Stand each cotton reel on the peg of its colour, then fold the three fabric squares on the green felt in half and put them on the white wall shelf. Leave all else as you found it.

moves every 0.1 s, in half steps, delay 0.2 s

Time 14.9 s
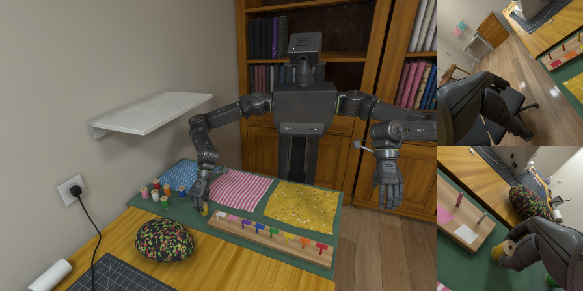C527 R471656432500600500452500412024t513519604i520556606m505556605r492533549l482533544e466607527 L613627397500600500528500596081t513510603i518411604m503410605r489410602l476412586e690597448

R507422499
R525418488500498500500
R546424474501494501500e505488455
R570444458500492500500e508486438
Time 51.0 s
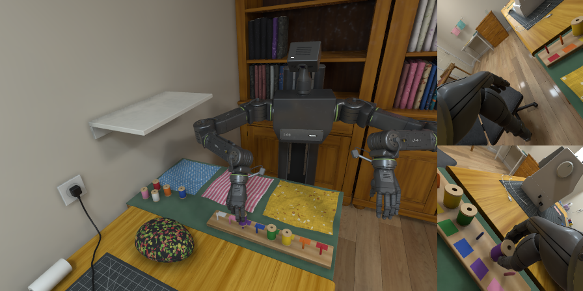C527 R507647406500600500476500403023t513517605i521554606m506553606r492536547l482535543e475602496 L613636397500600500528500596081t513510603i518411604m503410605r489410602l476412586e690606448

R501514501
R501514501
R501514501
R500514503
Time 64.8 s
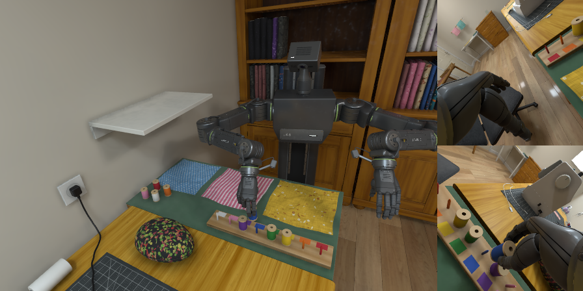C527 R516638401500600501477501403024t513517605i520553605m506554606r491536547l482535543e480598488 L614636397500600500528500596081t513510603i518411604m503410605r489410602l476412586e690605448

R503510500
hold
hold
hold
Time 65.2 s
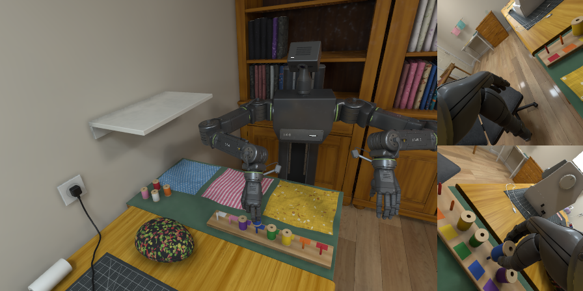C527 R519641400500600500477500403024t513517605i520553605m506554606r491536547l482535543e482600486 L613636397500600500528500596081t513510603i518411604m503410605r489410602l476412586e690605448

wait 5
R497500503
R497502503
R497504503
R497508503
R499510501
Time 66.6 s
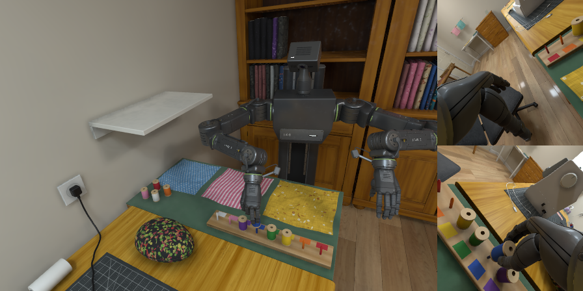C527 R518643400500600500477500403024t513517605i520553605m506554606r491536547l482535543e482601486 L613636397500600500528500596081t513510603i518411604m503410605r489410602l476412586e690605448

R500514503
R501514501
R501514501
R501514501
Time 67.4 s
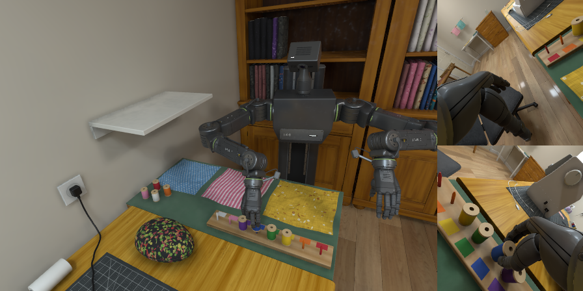C527 R518648400500600500477500403024t513517605i520553605m506554606r491536547l482535543e482603486 L613636397500600500528500596081t513510603i518411604m503410605r489410602l476412586e690605448

R500514503
R500514503
R501514501e501500499
R500512500
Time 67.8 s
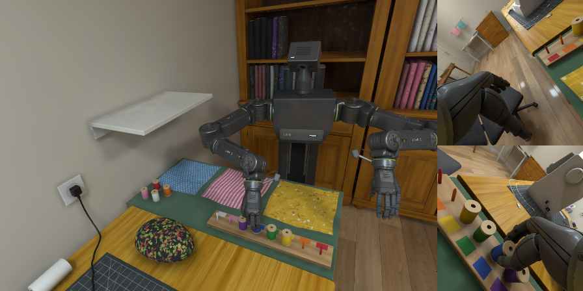C527 R518651400500600500477500403024t513517605i520554605m506554606r491536547l482535543e482604487 L613636397500600500528500596081t513510603i518411604m503410605r489410602l476412586e690605448

R500508500
R499506501
hold
R500502503
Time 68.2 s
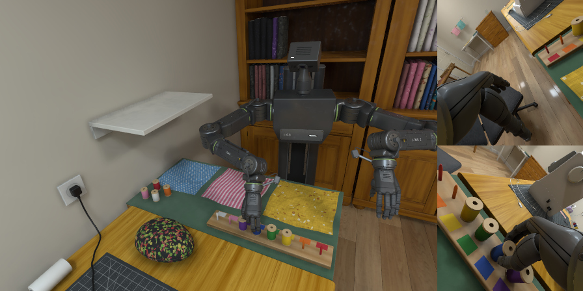C527 R518653400500600500477500403024t513517605i520554605m506554606r491536547l482535543e482604486 L613636397500600500528500596081t513510603i518411604m503410605r489410602l476412586e690605448

hold
hold
Rt500509498i500496499m500495498
Rt500501500i500499500m500499500
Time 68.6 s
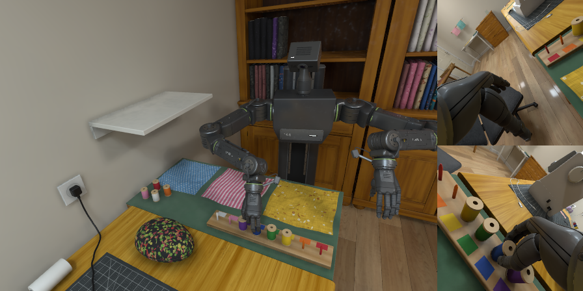C527 R519653400500600500477500403024t514517605i520554605m506554606r491536547l482535543e482604486 L614636397500600500528500596081t513510603i518411604m503410605r489410602l476412586e690605448

Rt500499500i500501500m500501500
Rt500499500i500502500m500502500
Rt500498500i500503500m500502500
Rt500498500i500503500m500503500
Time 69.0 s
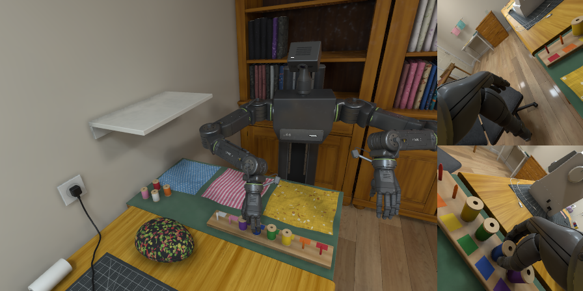C527 R519653400500600500477500403027t514515605i520555605m506555606r491536547l482535543e482605486 L613636397500600500528500596081t513510603i518411604m503410605r489410602l476412586e690605448

Rt500493500i500510500m500511499r500500502l500499502
Rt499489500i500514500m500515499r500499503l501498503
Ri500513500m500514499r500499506l501498505
Rt499496500m500508500r500499505l500500503
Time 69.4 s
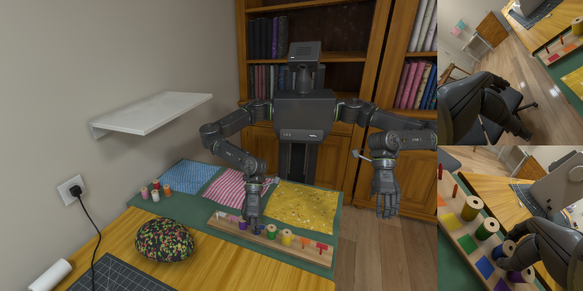C527 R518653400500600500477500403034t514513605i520559606m506560606r491536547l481535543e482605486 L613636397500600500528500596081t513510603i518411604m503410605r489410602l476412586e690605448

Rl500500502
Rt500501500l500500501
Rm499500500r500500502l500500501
Rl500500501
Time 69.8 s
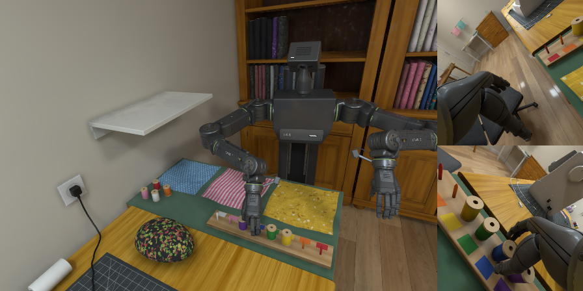C527 R518653400500600500477500403054t512505605i520572606m506573606r491534554l482533548e482605486 L613636397500600500528500596081t513510603i518411604m503410605r489410602l476412586e690605448

Rl501500501
hold
Rl501500501
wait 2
R500492503
R500482503
R500468503
R499458501
R494448505
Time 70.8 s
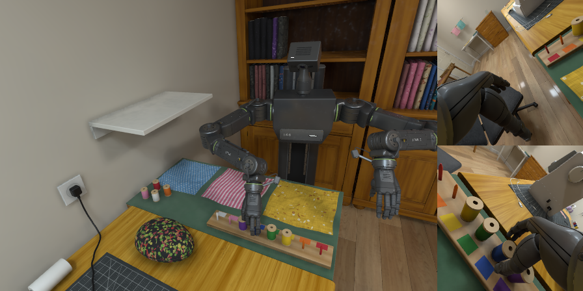C527 R518652400500600500477500403054t513505605i520572606m505573606r491534555l482533550e482604486 L613636397500600500528500596081t513510603i518411604m503410605r489410602l476412586e690605448

R483442511
R464450523
R443464536
R422480548
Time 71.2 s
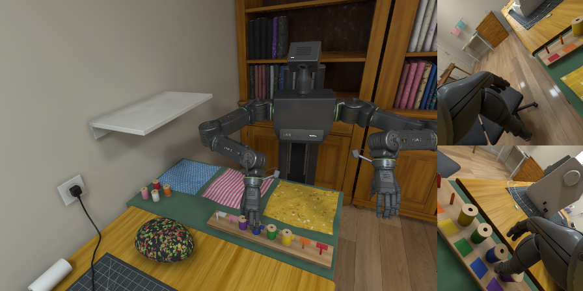C527 R518646400500600500477500403054t513505605i520572606m505573606r491534555l482533550e481602487 L614636397500600500528500596081t513510603i518411604m503410605r489410602l476412586e690605448

R407490556e452492574
R398496561
R394498565500502500500
R392500566
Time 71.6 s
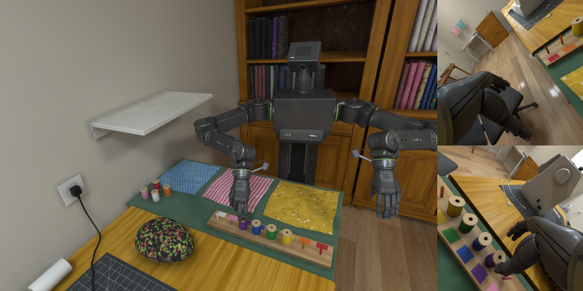C527 R506641407500600500477500403054t513505605i520572606m505573606r491534555l482533550e473600498 L613636397500600500528500596081t513510603i518411604m503410605r489410602l476412586e690605448

R391500565
R391500565
R391498565500502500500
R390498566
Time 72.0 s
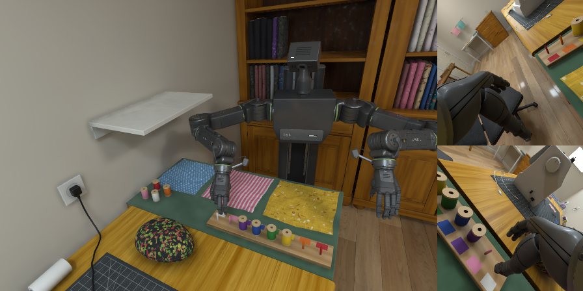C527 R491641416500600500476500403054t513505605i520572606m505573606r491534555l482533550e468600509 L613636397500600500528500596081t513510603i518411604m503410605r489410602l476412586e690605448

R391500568
R390500566
R392498566500502500500
R391498565
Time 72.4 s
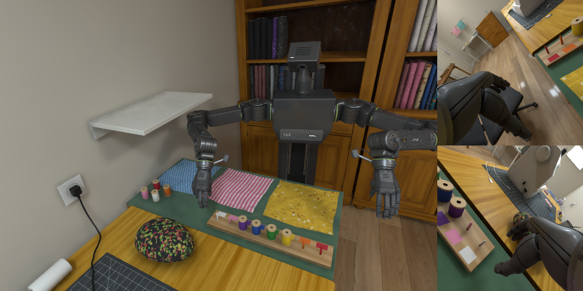C527 R474641425500600500475500403054t513505605i520572606m505573606r491534555l482533550e465600522 L613636397500600500528500596081t513510603i518411604m503410605r489410602l476412586e690605448

R392498566
R391498565
R391498565500502500500
R391500565
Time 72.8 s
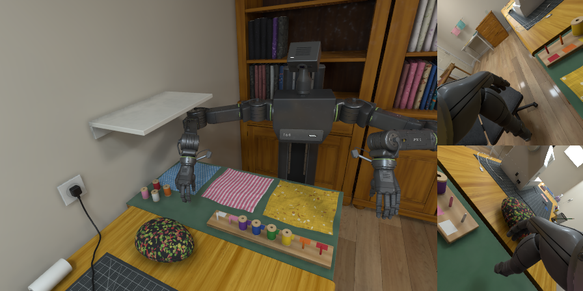C527 R458641435500600500475500403054t513505605i520572606m505573606r491534555l482533550e463599533 L613636397500600500528500596081t513510603i518411604m503410605r489410602l476412586e690605448

R392500566
R394498565
R395498564
R403498560
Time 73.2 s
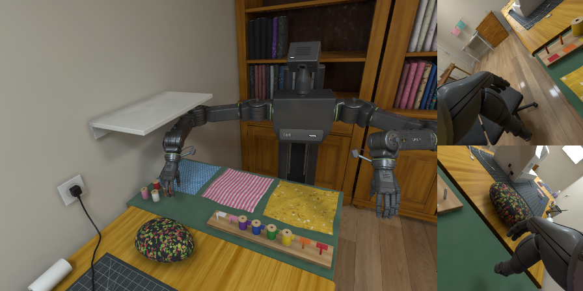C527 R441642444501600500474500403054t513505605i520572606m505573606r491534555l482533550e463598540 L613636397500600500528500596081t513510603i518411604m503410605r489410602l476412586e690605448

R410500556
R420502549
R433508542
R449518533501502501500
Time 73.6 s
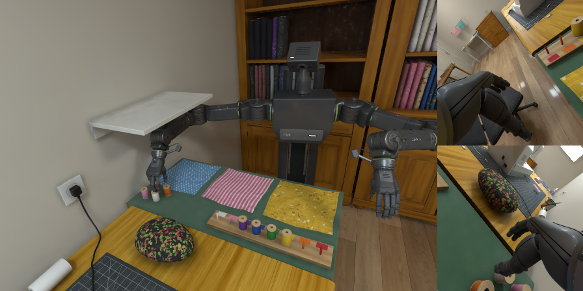C527 R424642455501600500474500403054t513505605i520572606m505573606r491534555l482533550e464598543 L613636397500600500528500596081t513510603i518411604m503410605r489410602l476412586e690605448

R466528523e497500494
R480532513e497498494
R493528507
R497518503
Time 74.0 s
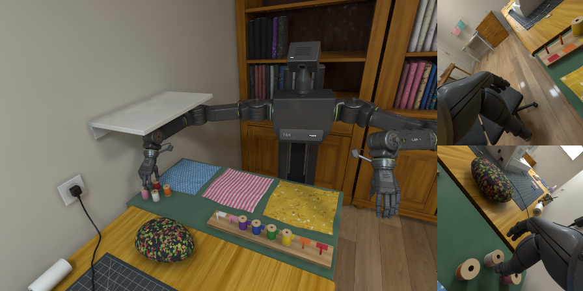C527 R416644459501600500474500404054t513505605i520572606m505573606r491534555l482533550e464599542 L613636397500600500528500596081t513510603i518411604m503410605r489410602l476412586e690605448

R501510501
R501502501
hold
hold
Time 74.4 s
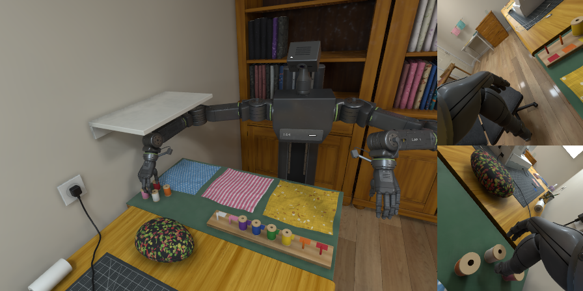C527 R415648460500600500473500404054t513505605i520572606m505573606r491534555l482533550e464598542 L613636397500600500528500596081t513510603i518411604m503410605r489410602l476412586e690605448

hold
hold
R503498500
hold
R506496500
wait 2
R501498501
hold
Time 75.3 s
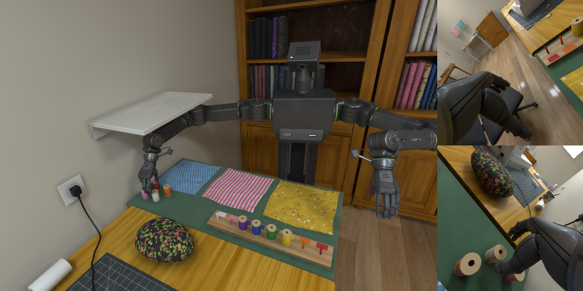C527 R415648460500600500473500404054t513505605i520572606m505573606r491534555l482533550e464598542 L613636397500600500528500596081t513510603i518411604m503410605r489410602l476412586e690605448

hold
R501508501
R501518501
R501530501
R501538501
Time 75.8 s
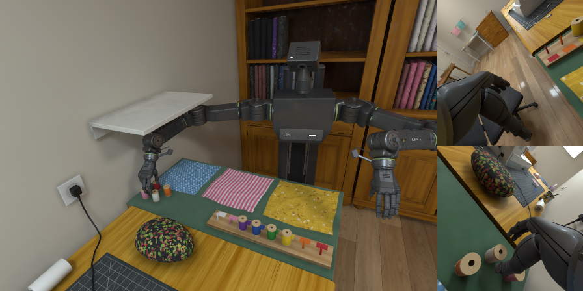C527 R415649460500600500473500404054t513505605i520572606m505573606r491534555l482533550e464598542 L613636397500600500528500596081t513510603i518411604m503410605r489410602l476412586e690605448

R503538500
R503534500
R503524500
R501512501
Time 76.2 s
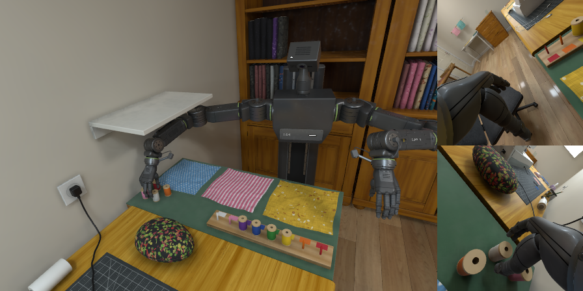C527 R415654460500600500473501404054t513505605i520572606m505573606r491534555l482533550e464600541 L613636397500600500528500596081t513510603i518411604m503410605r489410602l476412586e690605448

hold
hold
hold
Rt500501500i500498500m500497500
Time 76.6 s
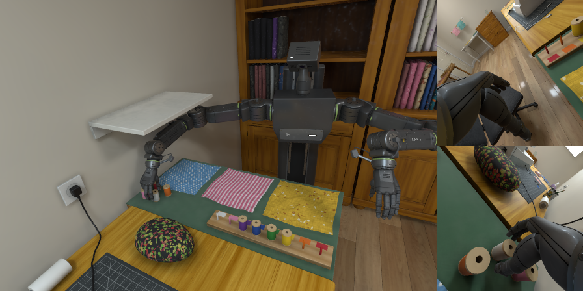C527 R415657460500600500473500404054t513505605i520572606m505573606r491534555l482533550e464600540 L613636397500600500528500596081t513510603i518411604m503410605r489410602l476412586e690605448

Rt500503500i500496500m500495500
Ri500496500m500495500
Rt500503500i500495500m500495500
Rt500503500i500495500m500494500
Ri500495500m500494500
Rt500503500i500494500m500494500
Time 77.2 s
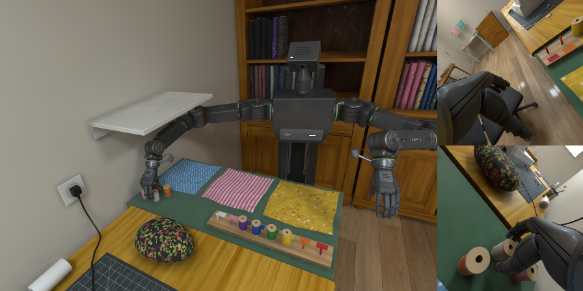C527 R415657460500600500473500404047t513508605i520568606m505568606r491534555l482533550e464600540 L613636397500600500528500596081t513510603i518411604m503410605r489410602l476412586e690605448

Rt500504500i500494500m500494500
Rt500504500i500494500m500494500
Rt500504500i500494500m500494500
Rt500505500i500494500m501494500
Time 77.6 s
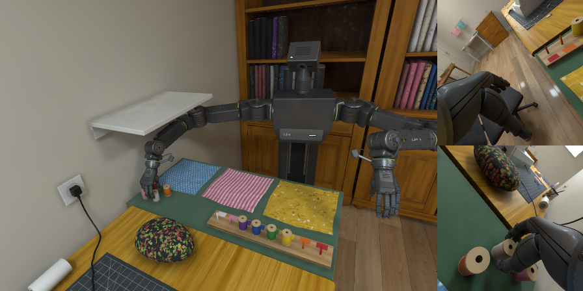C527 R415657460500600500473500404036t513511605i520561606m505560606r491534555l482533550e464600540 L613636397500600500528500596081t513510603i518411604m503410605r489410602l476412586e690605448

Rt500506500i500494500m501494500
Rt500503500i500494500m500494500
Rt500505499i499497499m500497498
Rt501512497i499496498m499496497r500500499l500500499
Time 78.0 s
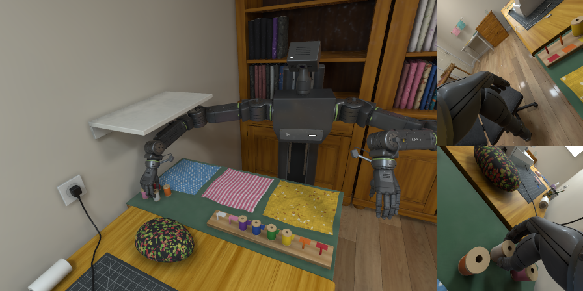C527 R415657460500600500473500404026t513515605i520554606m506554606r491534555l482533550e464600540 L613636397500600500528500596081t513510603i518411604m503410605r489410602l476412586e690605448

Rt501519495i498494497m500494496r500500497l500500498
hold
Ri499491497m500492497l501500498
Rt501516497m499491497r500500498l501500498
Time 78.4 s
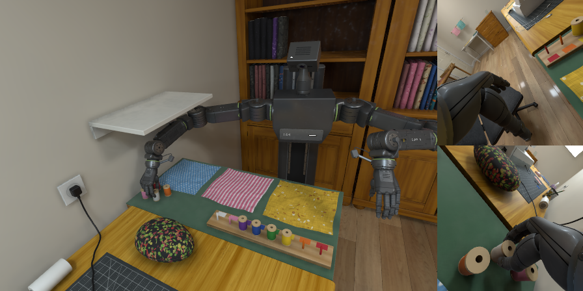C527 R415657460500600500473500404024t513517604i520554605m505553605r491534554l482533549e464600540 L613636397500600500528500596081t513510603i518411604m503410605r489410602l476412586e690605448

Rr500500498
Rr500500498l500500498
hold
Rt502517496i498492498r500500498l500500498
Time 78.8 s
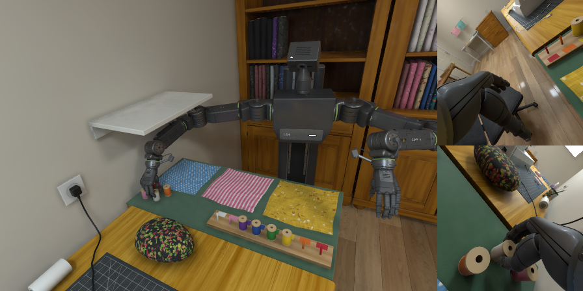C527 R415657460500600500473500404023t513517604i521553605m505553605r491534551l482533546e464600540 L613636397500600500528500596081t513510603i518411604m503410605r489410602l476412586e690605448

R503496500
R503488500
R503476500r500501498l500501499
R501460501
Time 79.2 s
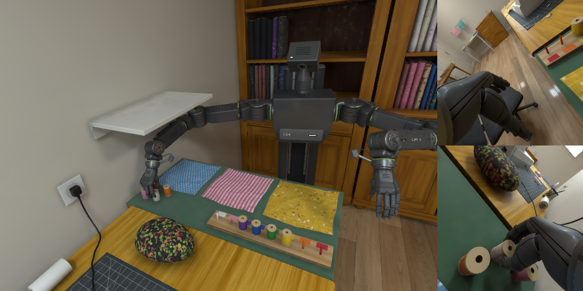C527 R415657460500600500473500404023t513517605i520554605m505553605r492534549l482533544e464600540 L613636397500600500528500596081t513510603i518411604m503410605r489410602l476412586e690605448

R501446501
R503428500
R510418496
R536424480
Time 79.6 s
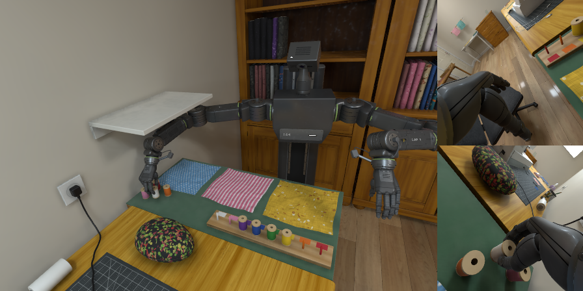C527 R415651460500600500473500404023t513517605i520554606m505553605r492535548l482534543e464599541 L613636397500600500528500596081t513510603i518411604m503410605r489410602l476412586e690605448

R565440465
R590460450
R604476442
R610486437
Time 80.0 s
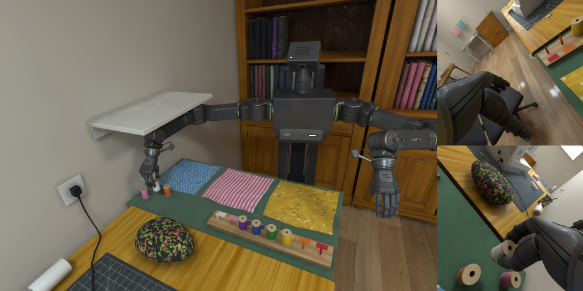C527 R420641456500600500473500404023t513517605i520554606m505553605r492535548l482534543e464598542 L613636397500600500528500596081t513510603i518411604m503410605r489410602l476412586e690605448

R612490435497500500500
R613494434
R615494435
R615494435t500516496i498491497r500501499l500501499
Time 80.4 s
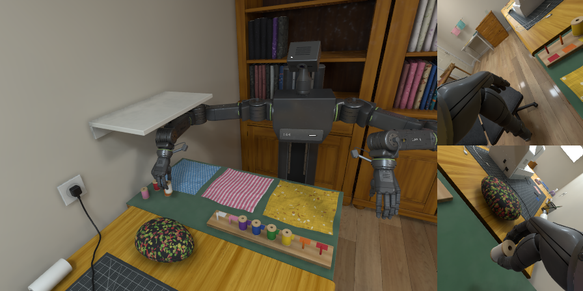C527 R438638445500600500473500404023t513517605i520554606m505553605r492535548l482534543e463598540 L613636397500600500528500596081t513510603i518411604m503410605r489410602l476412586e690605448

R615494435e498498448
R615494435e501496439
R613492434
R613492434
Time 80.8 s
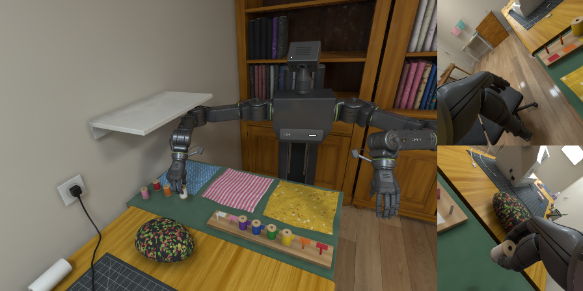C527 R453638436500600500473500404023t512517604i520553605m505553605r492536547l481535542e463598535 L613636397500600500528500596081t513510603i518411604m503410605r489410602l476412586e690605448

R610492437
R606494441
R596496447
R580506457
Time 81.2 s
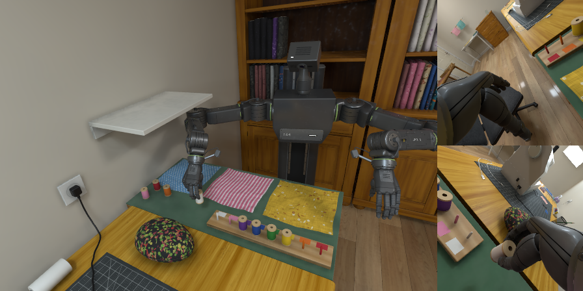C527 R470637426500600500473500404023t512517604i520553605m505553605r492536547l481535542e464598525 L613636397500600500528500596081t513510603i518411604m503410605r489410602l476412586e690605448

R561516466
R542524478
R525526488
R512520495
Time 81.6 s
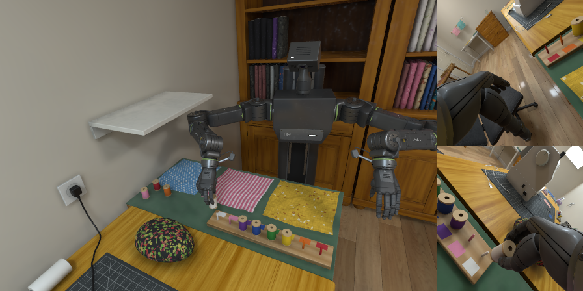C527 R482638419500600500473500404023t512517604i520553605m505553605r492536547l481535542e466598516 L613636397500600500528500596081t513510603i518411604m503410605r489410602l476412586e690605448

hold
R501504501
hold
hold
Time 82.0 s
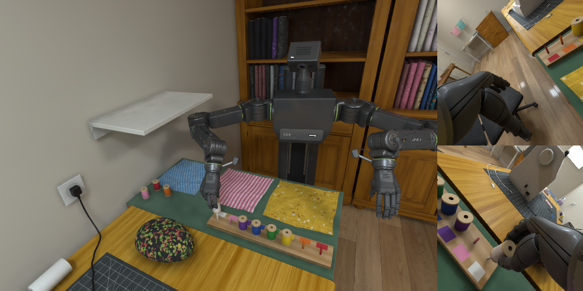C527 R484641418500600500473500404023t512517604i520553605m505553605r492536547l481535542e467600513 L613636397500600500528500596081t513510603i518411604m503410605r489410602l476412586e690605448

hold
hold
hold
R500500503
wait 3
R500500503
R499504501
R499508501
R501512501
R501512501
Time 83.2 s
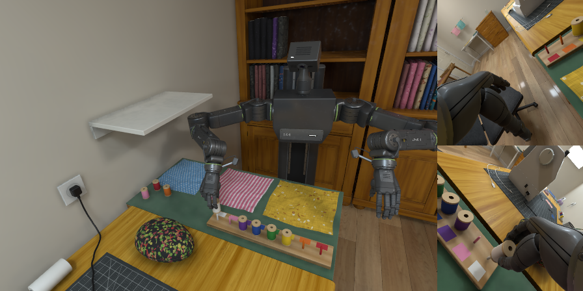C527 R484642418500600499473500404023t512517604i520553605m505553605r492536547l481535542e467600514 L613636397500600500528500596081t513510603i518411604m503410605r489410602l476412586e690605448

R501514501e500498500
R500514503
R500514503
R501514501
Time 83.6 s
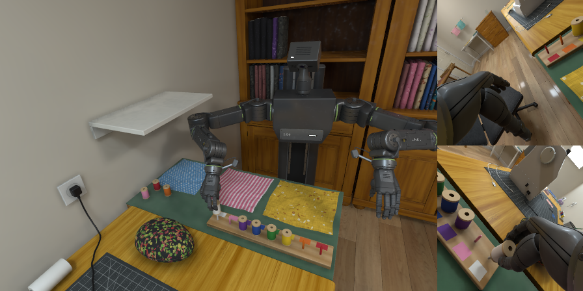C527 R484644418500600500473500404023t512517604i520553605m505553605r492536547l481535542e467600514 L613636397500600500528500596081t513510603i518411604m503410605r489410602l476412586e690605448

R501514501
R501514501
R501514501
R501512501
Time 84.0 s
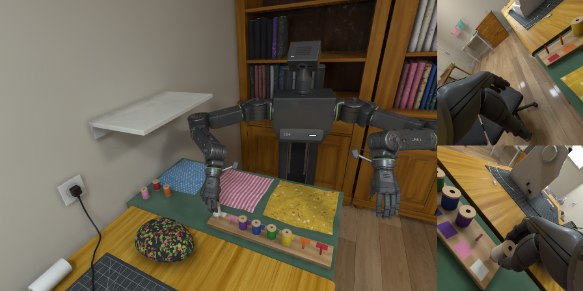C527 R484647418500600499473500404023t512517604i520553605m505553605r492536547l481535542e467601513 L613636397500600500528500596081t513510603i518411604m503410605r489410602l476412586e690605448

R501512501
R500512503
R500514503
R500514503
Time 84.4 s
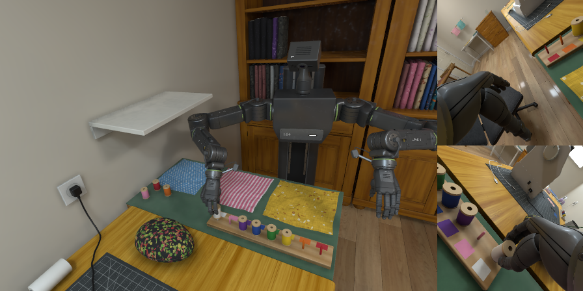C527 R484649418500600500473500404023t512517604i520553605m505553605r492536547l481535542e467601513 L613636397500600500528500596081t513510603i518411604m503410605r489410602l476412586e690605448

R501514501
R501514501
R501512501
R501510501
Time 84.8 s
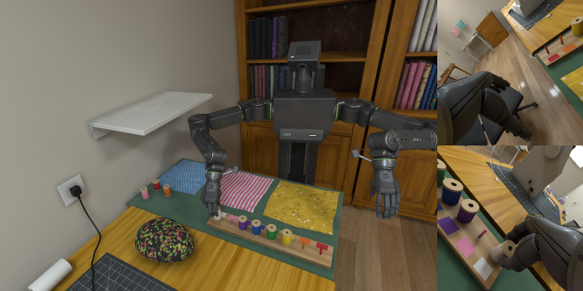C527 R484651418500600499473500404023t512517604i520553605m505553605r492536547l481535542e467602513 L613636397500600500528500596081t513510603i518411604m503410605r489410602l476412586e690605448

hold
hold
hold
Rt501513498i499493498m500494498
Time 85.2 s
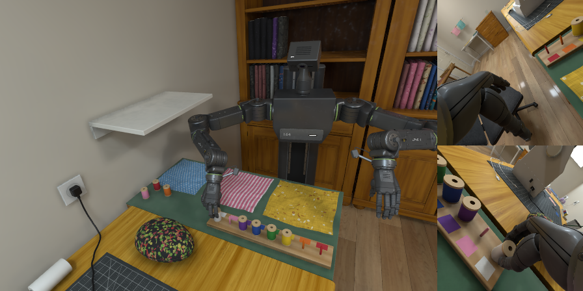C527 R484653418500600499473500404023t512517604i520553605m505553605r492536547l481535542e467603513 L613636397500600500528500596081t513510603i518411604m503410605r489410602l476412586e690605448

Rt500504499i500498499m500498499
Rt500499500i500501500m500501500
Rt500499500i500502500
Rt500499500i500502500m500502500
Rt500498500i500502500m500503500
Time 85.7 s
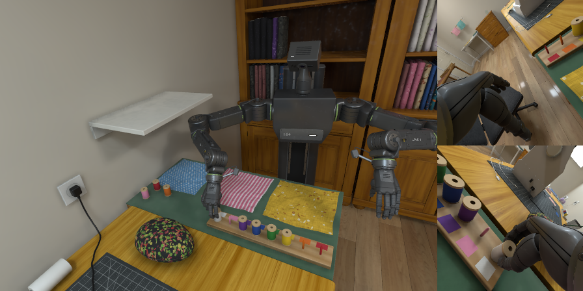C527 R484653418500600499473500404025t512515604i520554605m505553606r492536547l481535542e467603513 L613636397500600500528500596081t513510603i518411604m503410605r489410602l476412586e690605448

Rt500495500i500507500m500508500r500499501l500500501
Rt500491500i500513500m500514500r500498503l501498502
Rt501489500i500515500m500516500r500499505l500499503
Rt501494500r500499504l501498505
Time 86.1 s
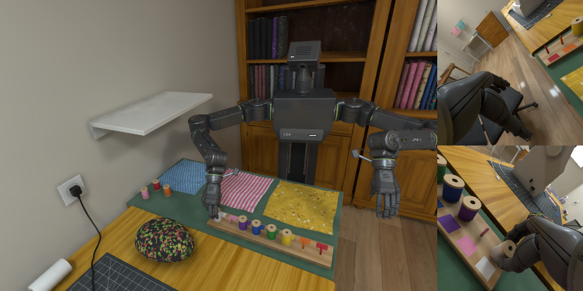C527 R484653418500600499473500404031t512513605i520557605m505557606r492536547l481535542e467603513 L613636397500600500528500596081t513510603i518411604m503410605r489410602l476412586e690605448

Rt500499500
Rm501501500r500500502l500500503
Rr500500502l500500501
Rt500501500l500500502
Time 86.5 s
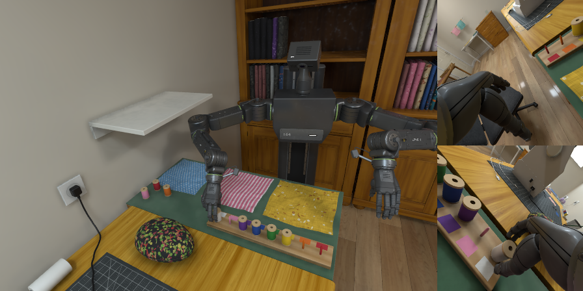C527 R484653418500600499473500404055t513504605i520572605m505573606r492534552l482533547e467603513 L613636397500600500528500596081t513510603i518411604m503410605r489410602l476412586e690605448

Rr500500502
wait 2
R500490503r500500501
R500478503
R500460503
R497446506
